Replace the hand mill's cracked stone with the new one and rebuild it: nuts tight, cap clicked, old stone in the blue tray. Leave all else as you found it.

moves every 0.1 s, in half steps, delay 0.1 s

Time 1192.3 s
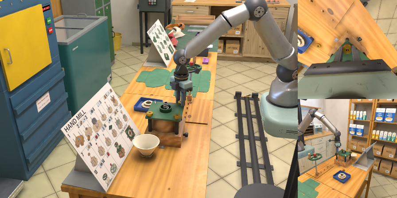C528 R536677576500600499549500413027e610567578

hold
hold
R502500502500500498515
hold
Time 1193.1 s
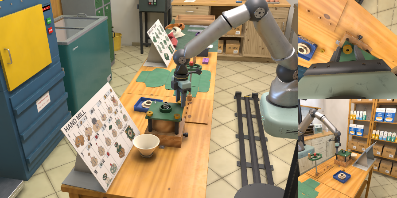C528 R536677577500600500540500408042e610567577

R500500500500394500500
R500500500500384500500
R500500500500382500500
R500500500500384500500e496500540
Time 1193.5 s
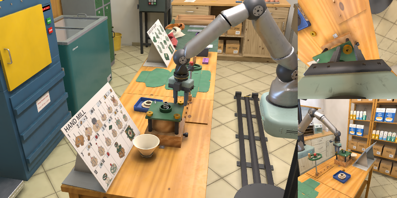C528 R536677577500600500590500457042e610567583

R500500500500384500500
R500500502500382500500
R500500500500382500500
R500500500500384500500
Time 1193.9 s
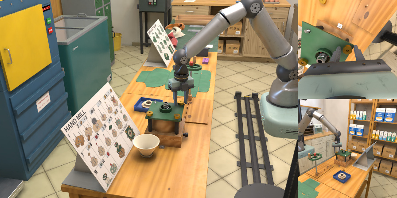C528 R536677577500600500590500544042e609567590

R500500500500384500500
R500500500500384500500
R500500500500382500500
R500500500500382500500
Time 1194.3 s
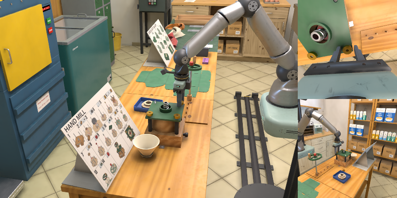C528 R536677577499600500522500597042e608567597

R500500500500384500500
R500500500500384500500
R500502500500382500500e492514541
R500500500500382500500
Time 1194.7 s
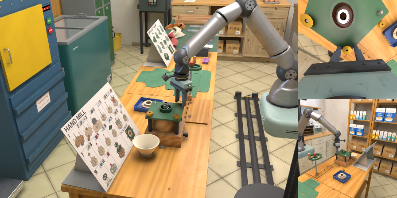C528 R536677577499600500438500578042e607569604

R500500500500384500500
R500500500502384500500
R500500500502396500500
R500500500500420500500
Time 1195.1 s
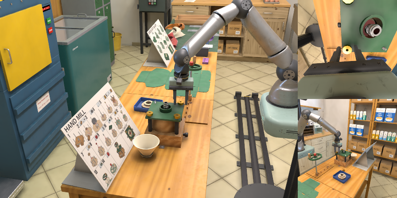C528 R536677577500600500400500500042e605572613

R500500500498452500460e495510524
R500500500500480500460
R500500500500496502473
hold
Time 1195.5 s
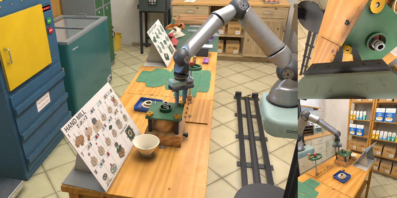C528 R536677577500600500408500460027e604574617

R500500500500526500500
R500500500500572500500
R500500500500602500500
R500500500500610500500
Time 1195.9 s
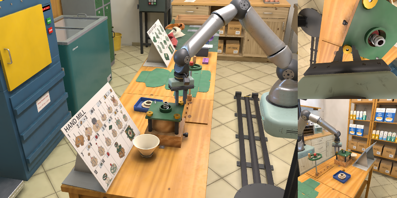C528 R536677577499600500401499484027e605573615

R498500500500612500500
R498500500500612500500
R498500500500610500500e505492472
R498500500500612500500
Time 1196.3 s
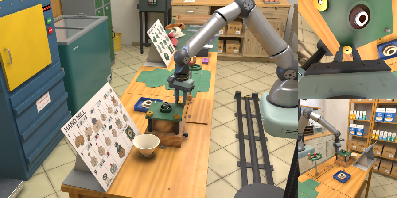C528 R536677577499600500423499564027e607569606

R498500500498612500500
R498500500498612500500
R498500502500612500500
R498500502500612500500
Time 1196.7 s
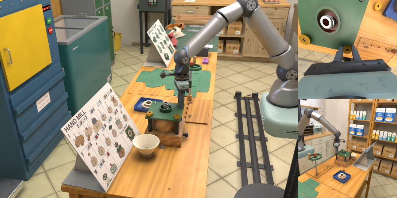C528 R536677577500600500498500600027e608568599

R498500502500612500500
R498500502500612500500
R498500502500612500500
R498500502500612500500
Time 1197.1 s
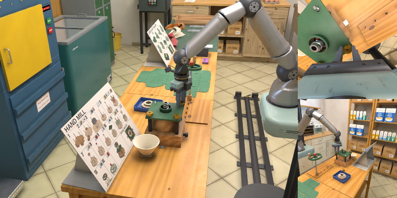C528 R536677576500600500574500567027e609567592

R498500504500612500500
R500500504500610500500
R500500504500610500500e502500478
R500500504500612500500
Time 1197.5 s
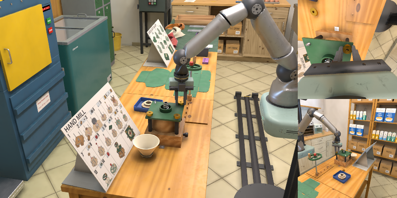C528 R536677576500600500599500488027e610566585

R500500504500612500500
R500500502500612500500
R500500502500586500500
R502500502500542500500
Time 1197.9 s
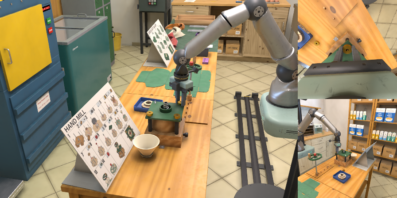C528 R536677576500600500556500417027e610567579

hold
hold
R502500502500498500515
hold
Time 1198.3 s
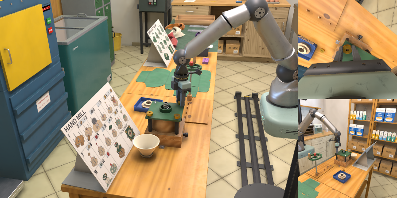C528 R536677576500600500539500408027e611567577

hold
hold
R500502500500492500500
R500502500500450500500
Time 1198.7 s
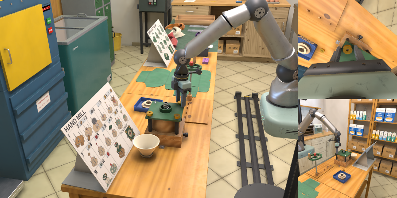C528 R536677577500600500540500408042e611567578

R500500500500406500500
R500498500500386500500
R500500500500382500500
R500500500500384500500
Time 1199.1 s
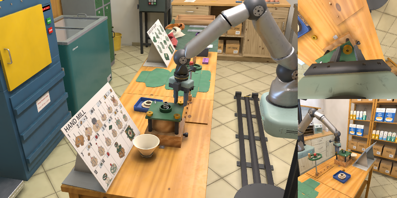C528 R536677577500600500585500447042e610566582

R500500500500384500500
R500500500500382500500e494502538
R500500500500382500500
R500500500500384500500
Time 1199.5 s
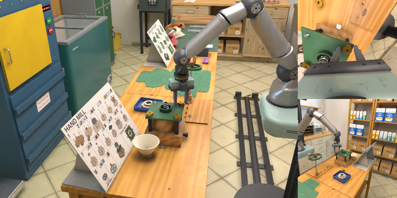C528 R536677577500600500594500533042e609566589

R500500498500384500500
R500500500500384500500
R500500502500384500500
R500500500500382500500
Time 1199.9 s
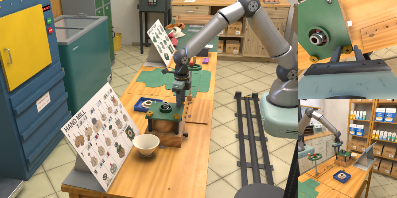C528 R536677577500600500533500594042e608567596

R500500500500382500500
R500500500500384500500e494510540
R500500500500384500500
R498500500500384500500
